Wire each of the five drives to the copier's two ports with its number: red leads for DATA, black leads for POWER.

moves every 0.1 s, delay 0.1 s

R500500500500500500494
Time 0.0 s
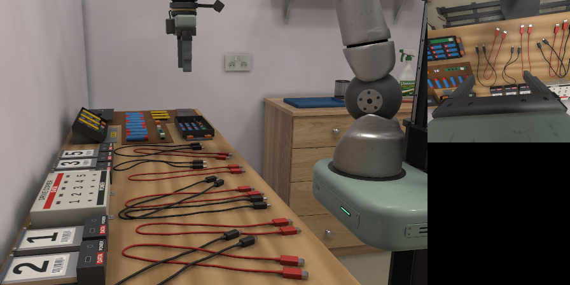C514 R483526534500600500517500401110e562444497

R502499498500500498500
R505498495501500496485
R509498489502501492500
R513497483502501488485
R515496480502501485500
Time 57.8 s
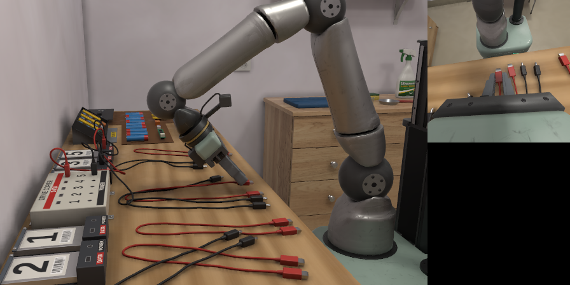C514 R515575472563577508512500401015e557489483

R474481511498499517500
R471484512498499518500
R469486513498499518500
R468487514497499518500
R469488513497499518500
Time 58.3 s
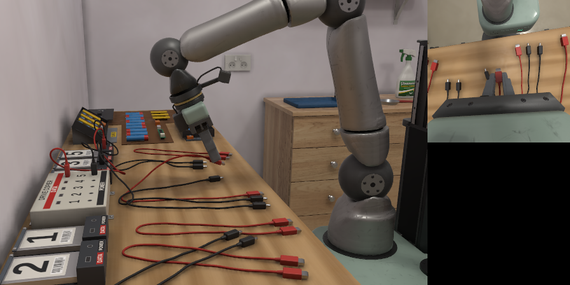C514 R499567479534594505514500401015e566487485

R468488511498499518500
R468490510498499518500
R467492509497499518500
R467493508497499518500
R466495506497499518500
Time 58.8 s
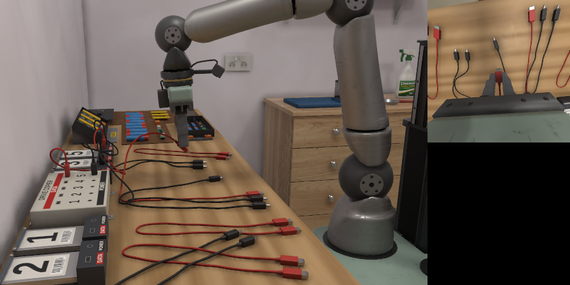C514 R483562484504600500515500401015e569486485

R466496505497499518500
R465497503497499518500
R464499502497499518500
R464501500497500518500
R464503499497500518500
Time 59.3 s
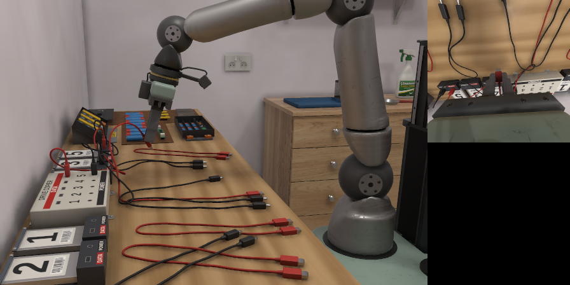C514 R461560486467594494517500401015e569486486

R465504499497499518500
R465505499496499518500
R467507498496499518500
R473513497497499516500
R480516497498499514500
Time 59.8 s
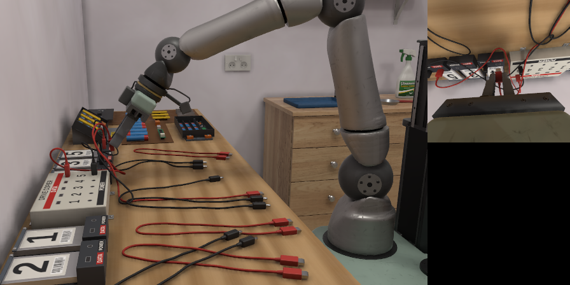C514 R444563486441580489519500402015e565487487

R488515498498499510500
R494512499498500506500
R498507500
R500503500500500501500
R500501499
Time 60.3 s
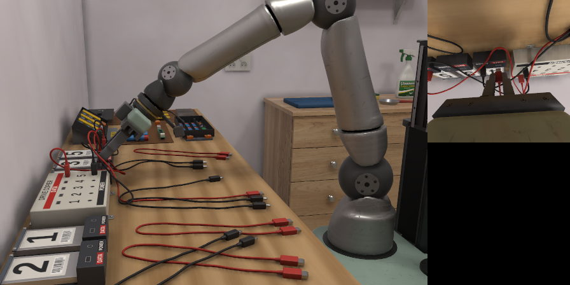C514 R440569485431571486519500402015e562488489

hold
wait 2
R500502500
R500504500
R500506500
R500507500
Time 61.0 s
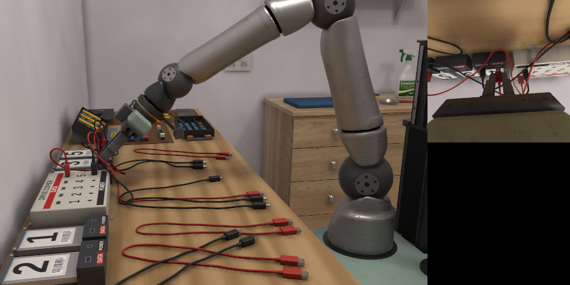C514 R440570485431571486519500402015e561488490

R500510500
R500513499500500499500
R499517499500500497500
R499519499
R499518500
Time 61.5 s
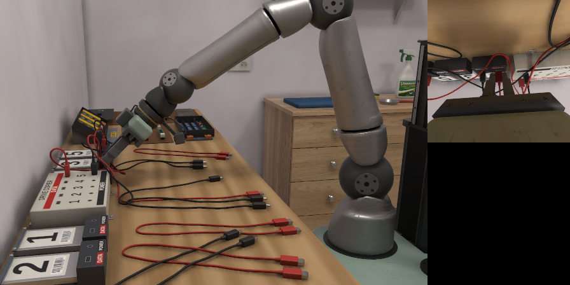C514 R440572485430570487519500402015e560488490

R500515500
R500510500
R500505500500500497500
R500501500500500498500
R500499500
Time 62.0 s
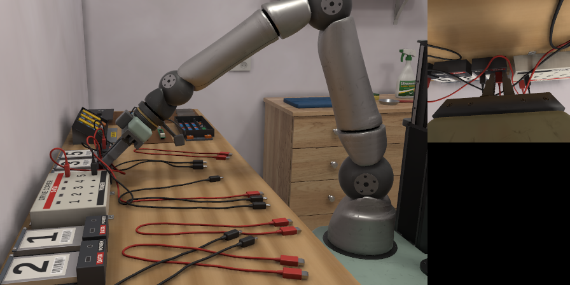C514 R440573485430571487519500402015e560489490

R500498500
hold
R501498500500500501500
hold
hold
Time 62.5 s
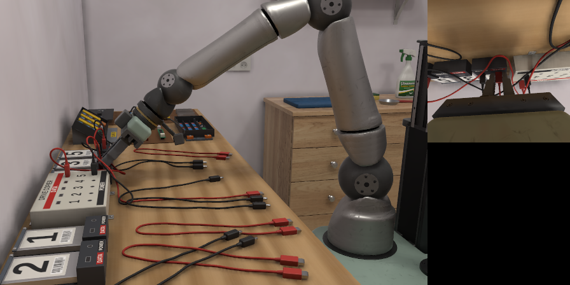C514 R440573485431571487519500402015e560489490

R501498500500500500510
R501498500500500500509
hold
hold
R500500500
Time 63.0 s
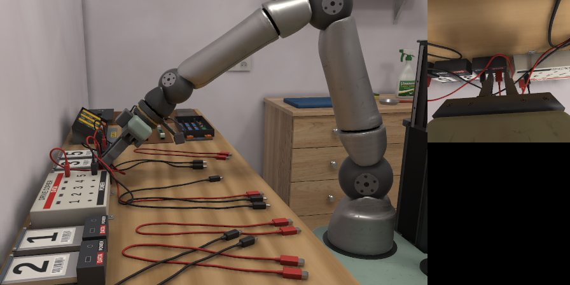C514 R440572485431571487519500402024e560488490

R504496500500500497500
R510491501501499493500
R518485503502499489500
R524481504503500485500
R529481502504501483500
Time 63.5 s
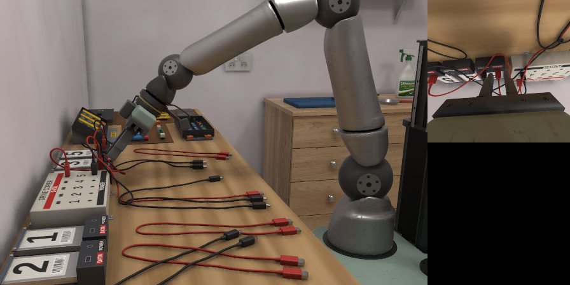C514 R447566486443581488520499402024e565487487

R531484500504501482500
R533487498504500481500
R534489495504500481500
R535492493504500482500
R535495491503500482500
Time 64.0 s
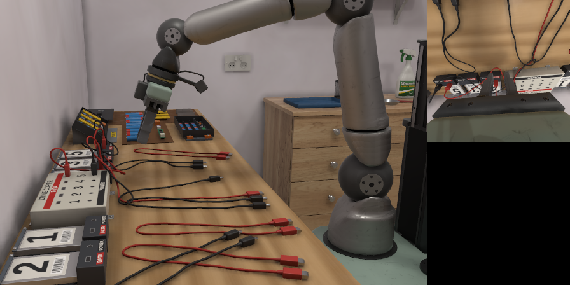C514 R465559484473596495519501402024e570486486

R534498488503500482500
R533500486503499482500
R532503484503499481500
R531505483503500481500
R531507481503500482500
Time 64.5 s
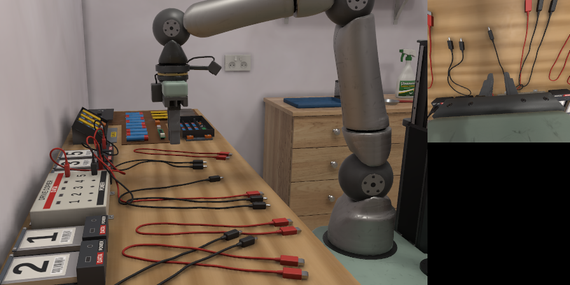C514 R482559478504600501519500402024e569486484

R531509481504500482500
R530510481504500482500
R530511482503500482500
R531512483503500482500
R530514486503500482500
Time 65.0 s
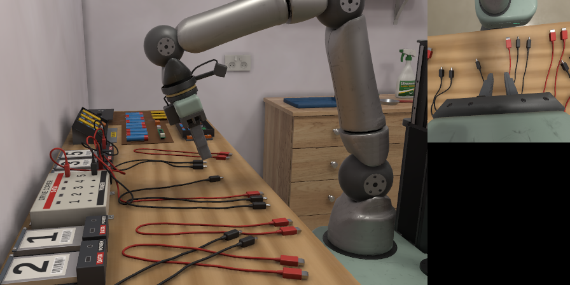C514 R499564467536593507519500402024e564487482

R528516489503500482500
R526517491503500484500
R520514493502500488500
R514509496501500492500
R507505499501500495500
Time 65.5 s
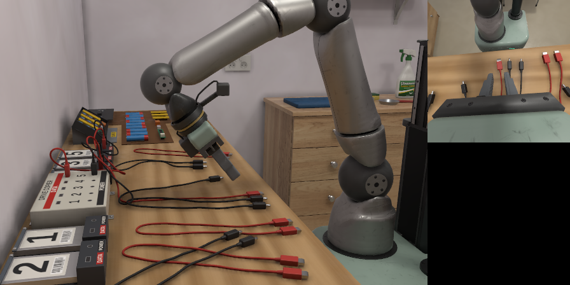C514 R512572462561579512519500402024e556490480

R503502499
hold
R500500500
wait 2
R505504502500499498500
R511508503500497496500
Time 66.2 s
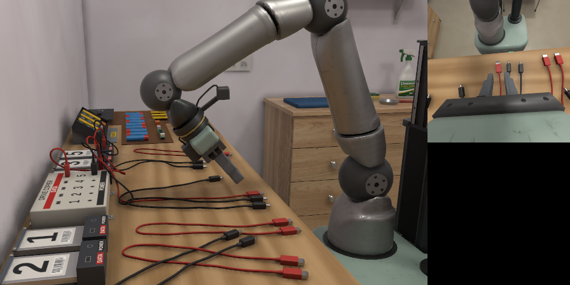C514 R513573462563577513519500402024e555490480

R514511503501497495500
R514512503501497495500e495501502
R511512503501498496500
R508511502
R505509501
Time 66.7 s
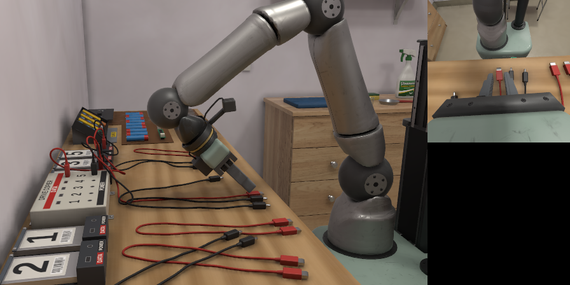C514 R520579464569571517524500403024e553491480

R502505500
R500503500
hold
hold
R500500500500500500476
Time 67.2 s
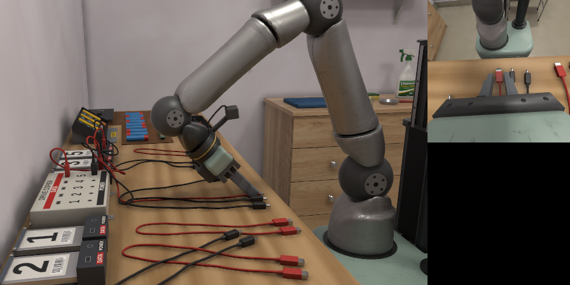C514 R521582464569571517524500403024e552491480

hold
hold
hold
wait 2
R499491500499500502500
R496482500498500506500
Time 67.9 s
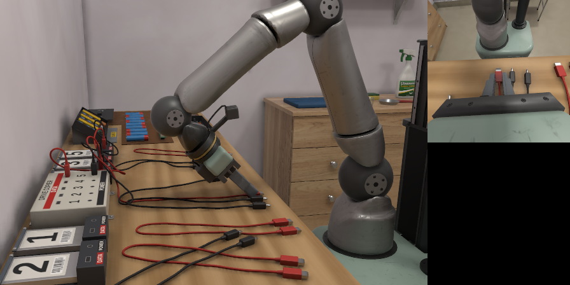C514 R521581464568571517524500403015e554490480

R485476500498500511500
R473474499497500515500
R466476499496500517500
R463479500495501517500
R460481500495501517500
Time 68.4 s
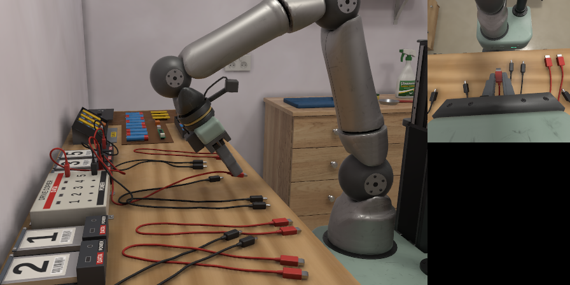C514 R511569464551585513524500403015e562488481

R460481500496501518500
R460482499496500518500
R460484499496500518500
R460487498496501518500
R460489498496501518500
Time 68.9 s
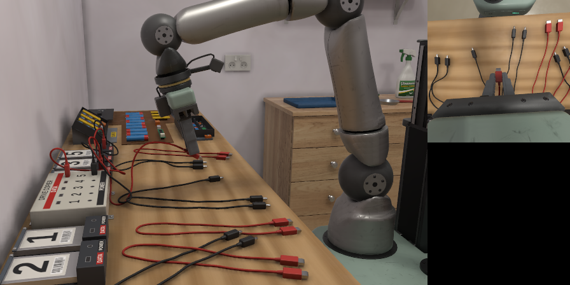C514 R486558463517598504522500403015e563487482

R458491497496501518500
R458492496496501518500
R458494495496500518500
R457496495496500518500
R457499495496501518500
